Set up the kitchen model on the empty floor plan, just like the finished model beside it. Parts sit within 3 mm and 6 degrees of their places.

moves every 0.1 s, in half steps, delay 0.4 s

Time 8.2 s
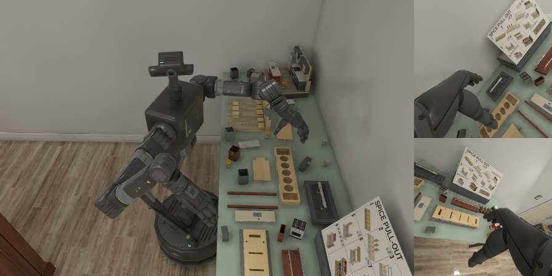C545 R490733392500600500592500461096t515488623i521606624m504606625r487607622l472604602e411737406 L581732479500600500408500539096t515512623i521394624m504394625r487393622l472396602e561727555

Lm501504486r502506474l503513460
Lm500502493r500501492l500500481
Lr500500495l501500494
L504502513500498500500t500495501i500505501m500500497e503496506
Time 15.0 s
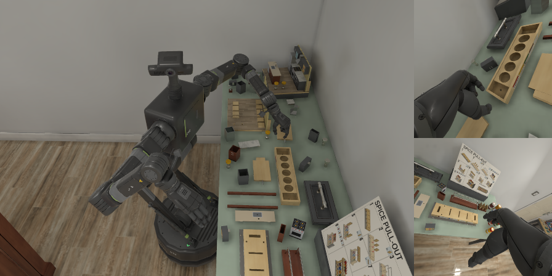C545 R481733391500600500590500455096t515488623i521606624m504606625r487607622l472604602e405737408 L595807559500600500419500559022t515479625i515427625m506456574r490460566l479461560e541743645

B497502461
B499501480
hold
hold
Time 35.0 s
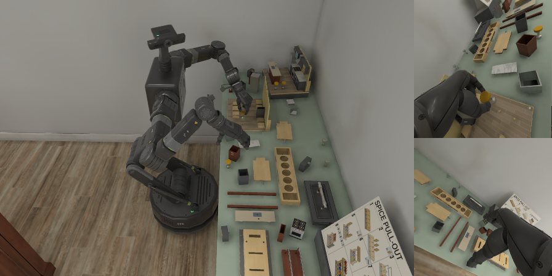C545 R522733472500600500600500496096t515488623i521606624m504606625r487607622l472604602e442737457 L544805611502600500436501577013t515473624i515434625m507455563r490458556l478458551e507751706

L501518501
hold
hold
L500500503
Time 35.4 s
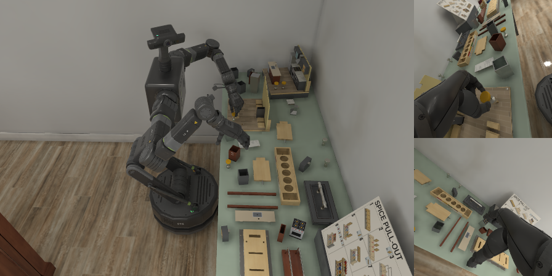C545 R521733472500600500600500496096t515488623i521606624m504606625r487607622l472604602e442737457 L533814617501600499454501589013t515473624i515434625m507455563r490458556l478458551e499753713

hold
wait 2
L501508501
L503516500
L503520500
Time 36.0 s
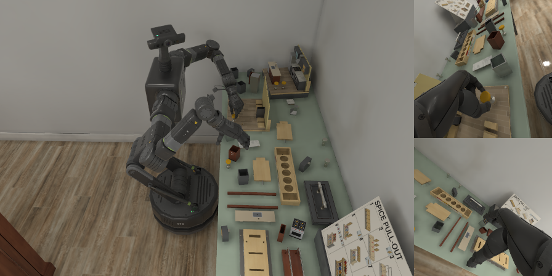C545 R521733472500600500600500496096t515488623i521606624m504606625r487607622l472604602e442737457 L534817617500600499454501589013t515473624i515434625m507455563r490458556l478458551e499754713

L501518501
L499516501e503502497
L499514501
L501508501
hold
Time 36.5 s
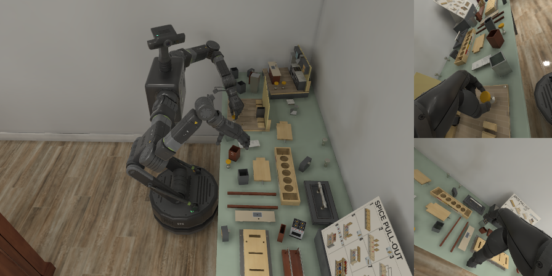C545 R521733472500600500600500496096t515488623i521606624m504606625r487607622l472604602e442737457 L534819617500600500454500589013t515473624i515434625m507455563r490458556l478458551e499755712

hold
hold
Lt500492498i501508498
Lt499500500i500501500
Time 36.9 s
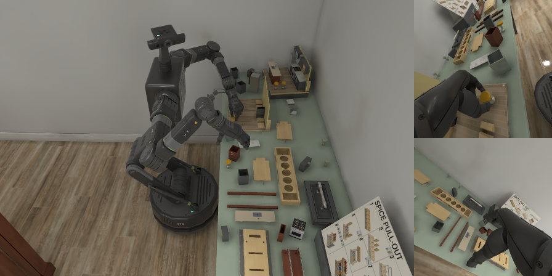C545 R522733472500600500600500496096t515488623i521606624m504606625r487607622l472604602e443737457 L534822617500600499454501589013t515473624i515434625m507455563r490458556l478458551e500756712

L500498503t500501500i500499500
L500496503t500501500i500498500
L501494501t500502500i500498500
L500490500t500499500i500501500
L499472499t500505500i500496500m500500501r500500501l500500501
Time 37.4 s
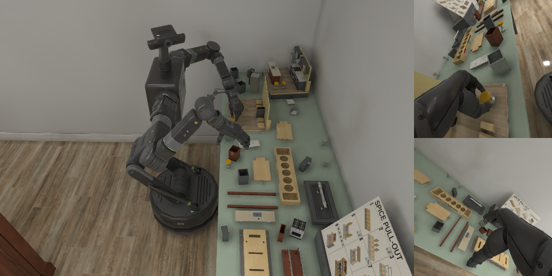C545 R522733472500600500600500496096t515488623i521606624m504606625r487607622l472604602e443737457 L534822617500600499454501589014t515474624i515433625m507455563r490458556l478458551e500756712

L497454489500502500500t500507500i500493500m500501505r500500503l500502504
L493448449500508500500m500502507r500501504l500501503
L487458408500516500500m499501507r500502507l501502505
L482470376500522500500m499500506r500501505l500500503e583504408
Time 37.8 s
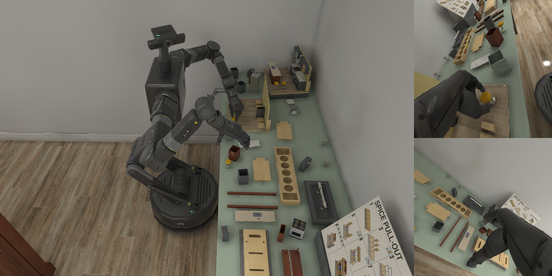C545 R522733472500600500600500496096t515488623i521606624m504606625r487607622l472604602e443737457 L534821617500600499454501589017t515475624i515431625m507455563r490458556l478458551e500756712

L482480371500522500500l500500503e582504392
L482488368500522500500m500499503r500500502l500500502
L480494371500522500500r500500502
L480496371500522500500m500500501
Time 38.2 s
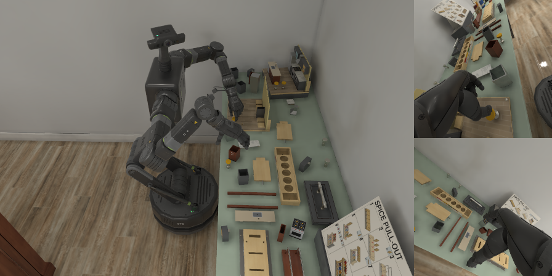C545 R521733472500600500600500496096t515488623i521606624m504606625r487607622l472604602e442737457 L532812605500600499461501592026t514482624i515424625m506457570r490460562l478460556e506754706

L480498371500524500500r500500501l501500501
L481498369499524499500e531504366
L481498369499522499500e521500368
L481504372499522499500l500501501e508504371
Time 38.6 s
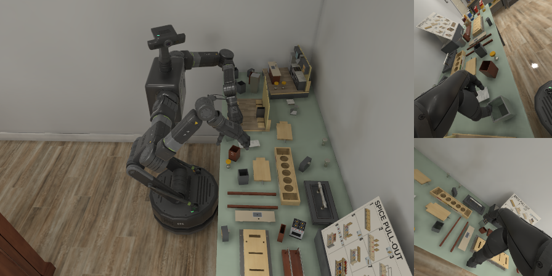C545 R522733472500600500600500496096t515488623i521606624m504606625r487607622l472604602e442737457 L528810578500600500475500597027t515482624i515424625m506456574r490459565l478460558e521756684

L481512378499522499500e496508374
L482518393499518499500
L487524413499514499500e479528407
L492528447497510500500e476544443
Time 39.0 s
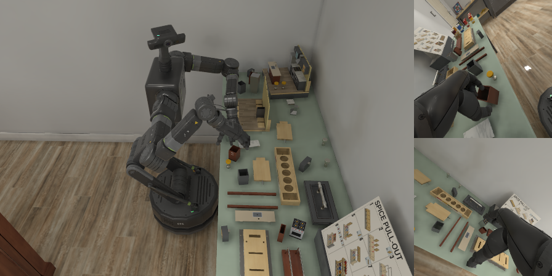C545 R522733472500600500600500496096t515488623i521606624m504606625r487607622l472604602e443737457 L525810552500600501491499600027t515483624i515424625m506457574r490460566l479460559e528756657

L498530477e481540471
L500522497
L500510500
L499502501500500500500
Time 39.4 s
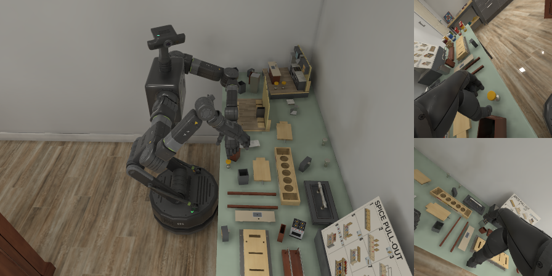C545 R522733472500600500600500496096t515488623i521606624m504606625r487607622l472604602e443736457 L521814531500600501503499600027t515483624i515424625m506457574r490460566l479461560e526759635

hold
hold
hold
hold
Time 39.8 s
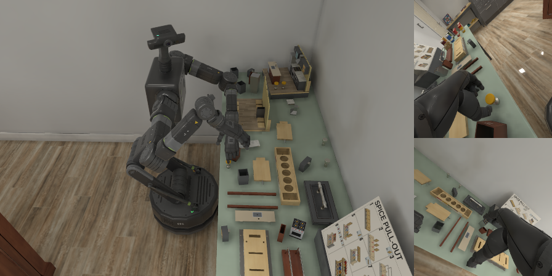C545 R522733472500600500600500496096t515488623i521606624m504606625r487607622l472604602e443736457 L521818529500600500504500600027t515483624i515424625m506457574r490460566l479461560e524765632

L501510504
L501524504t500497500i500502500
L500530503t500492500i500508500
L500524503t500489500i500511500
L499514501t501497500i501503500
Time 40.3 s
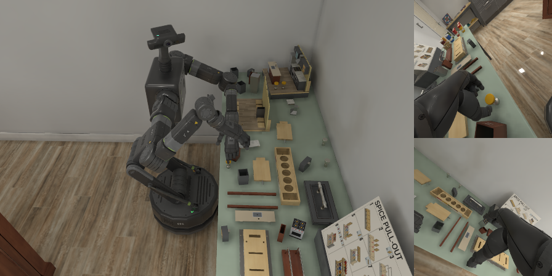C545 R522733472500600500600500496096t515488623i521606624m504606625r487607622l472604602e442736457 L521818529500600500504500600027t515483624i515424625m506457574r490460566l479461560e523765632

Lt501492498i501508498m500500498r500500498l500499498
Lt501487496i502513496m500500497r500500497l501500497
Lt501484496i502516496m500500497r500500497l501499497
Lm500500497r500500497l501499497
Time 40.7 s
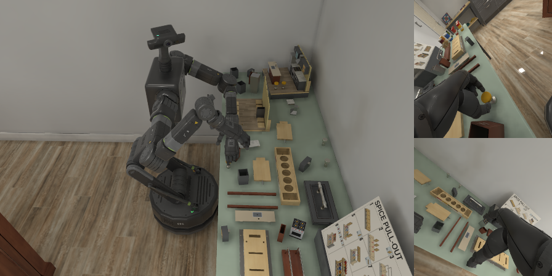C545 R522733472500600500600500496096t515488623i521606624m504606625r487607622l472604602e442736457 L521824530500600500504500600015t515474624i515432625m506457574r490460566l479461560e522767632

Lm500500497r500500497
Lm500500497r500500497l500500498
Lm500500497r500500497l500500498
hold
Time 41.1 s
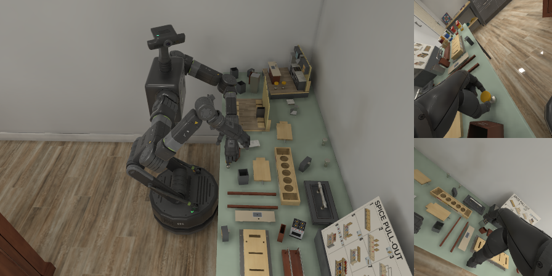C545 R522733472500600500600500496096t515488623i521606624m504606625r487607622l472604602e443736457 L521824530500600500504500600013t515473623i516433625m506457571r490460563l479460557e522768632

L500484503m500500497r500499497l500499498
L500456503
L503420509500498500500
L505392520500496500500m500499498r499499499l500499499
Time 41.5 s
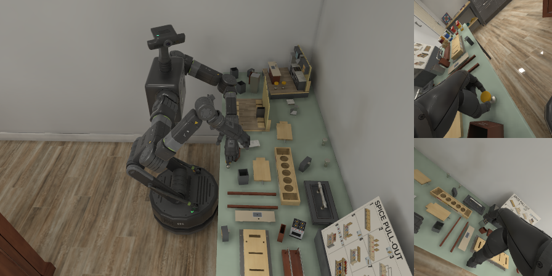C545 R522733472500600500600500496096t515488623i521606624m504606625r487607622l472604602e443736457 L521824530500600500504500600013t515473624i516433625m506457567r490460559l479460554e522768632

L513382546500492500500e527436540
L521392577500488500500e528438570
L530436601500484500500m500499499r500499499l500500499
L534492617500480500500
